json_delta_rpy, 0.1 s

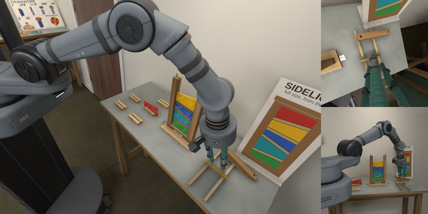R 742 171 94, 29 12 -95, 95 2 30, 36. Base. Camera 627 -220 591, -23 74 -63, 94 34 7

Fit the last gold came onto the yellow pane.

{}
